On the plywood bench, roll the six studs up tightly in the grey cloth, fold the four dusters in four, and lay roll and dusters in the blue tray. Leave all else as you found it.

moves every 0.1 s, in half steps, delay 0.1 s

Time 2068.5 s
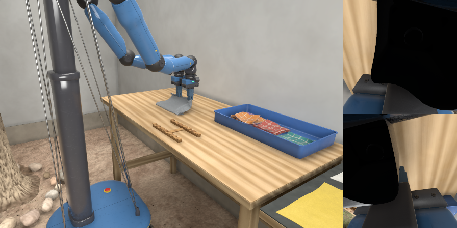C519 R534606626503600502584497554002e483540561 L517606649503600502416504445002e439542624

R503530501499500503500 L503530503498500501500
R500528500 L501526502499500503500
R498524501 L499524498499500503500
R497520499498500501500 L497520497
R497518497 L497516497
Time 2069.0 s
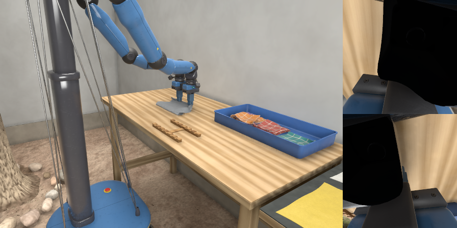C519 R534614626501600501584499554002e485537564 L518614650501600501416501445002e442539626

R497514497 L497514497498500501500
R497510497501500502500 L497510499
R497506499 L497506499
hold
hold
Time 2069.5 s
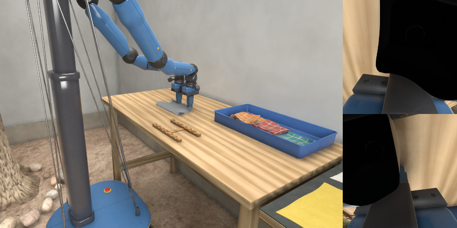C519 R533617625500600500584500554002e486536565 L517618649501600500416501445002e443539626

L500498500
hold
R500500500500500500511 L500498500501500502511
hold
L500500500500500500500
hold
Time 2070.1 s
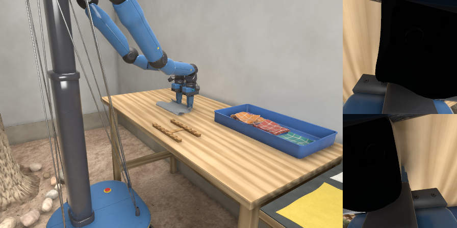C519 R533617625500600500584500554011e486536565 L517617649500600500416500445005e443539626

hold
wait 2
L500500500
R499500498 L500502500
R499502498
R500498500 L499498498
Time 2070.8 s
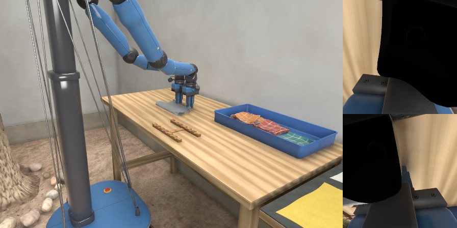C519 R533617625500600500584500554013e486536565 L517618649500600500416500445013e443539626

R500490500 L499494498
R498482501 L497488499
R497476499 L497482499
R497474499 L497482499
R499480498 L497486499
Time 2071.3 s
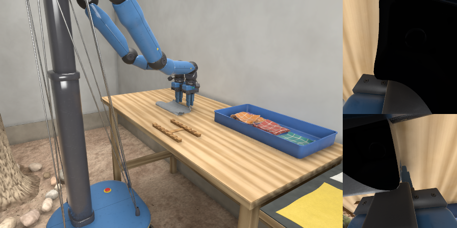C519 R533613625500600500584500554013e485537564 L517615649500600500416500445013e442539626

R495488493 L495490498
R490494487 L491496500
R483500477 L487500499
R479500468 L482500499
R474500461 L478500501
